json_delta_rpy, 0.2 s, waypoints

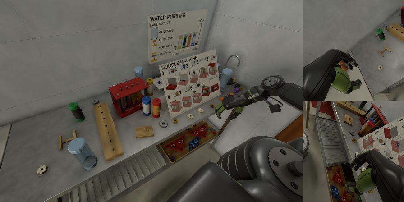R 201 -583 914, 0 -1 -100, 77 63 0, 38, tips 15 20 124, 23 73 125, 6 73 125, -10 40 66, -21 39 60. L 420 255 1182, 1 0 -100, -99 17 -1, 35, tips 15 -22 124, 24 -72 126, 6 -72 125, -10 -40 66, -21 -39 60. Base. Head -37 43. Camera 85 -49 1405, 59 -43 -69, -60 -80 0

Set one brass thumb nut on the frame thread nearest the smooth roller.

{"right": {"position": {"x": 0.3, "y": -1.4, "z": -1.0}, "rotation": {"roll": 0.1, "pitch": 0.0, "yaw": 0.0}, "thumb": {"thumb_x": 0.1, "thumb_y": 0.1, "thumb_z": 0.4}, "index": {"index_x": 0.0, "index_y": -0.5, "index_z": 0.7}, "middle": {"middle_x": 0.0, "middle_y": 0.2, "middle_z": 0.1}, "ring": {"ring_x": 0.0, "ring_y": 0.0, "ring_z": 0.1}, "little": {"little_x": 0.2, "little_y": 0.3, "little_z": -0.2}}, "left": {"position": {"x": 0.6, "y": -1.6, "z": 0.1}, "thumb": {"thumb_x": 0.1, "thumb_y": 0.2, "thumb_z": 0.0}, "index": {"index_x": 0.0, "index_y": -0.1, "index_z": 0.0}, "middle": {"middle_x": -0.1, "middle_y": 0.2, "middle_z": 0.0}, "ring": {"ring_x": -0.1, "ring_y": 0.3, "ring_z": -0.5}, "little": {"little_x": 0.2, "little_y": 0.0, "little_z": 0.1}}, "base": {"forward": 10.2, "left": -51.3, "turn_left": 2.6}, "head": {"pan": 0.2, "tilt": 0.0}}
